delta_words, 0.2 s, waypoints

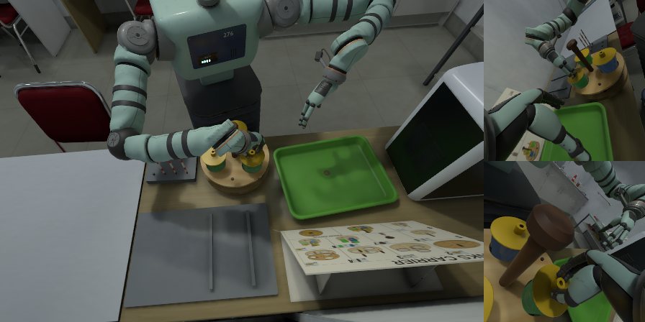R 7 618 417, 0 100 3, 78 -2 63, 20, tips 13 22 104, 20 54 105, 5 55 105. L 193 554 511, 0 100 0, 65 0 76, 81, tips 13 10 103, 17 -88 105, 3 -90 106. Base. Camera 756, -4 85 53, 100 4 0

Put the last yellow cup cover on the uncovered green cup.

R up 11 open 10t500496500i500507499m500504500 L right 0t500500500i500499500m500499500 B500500500
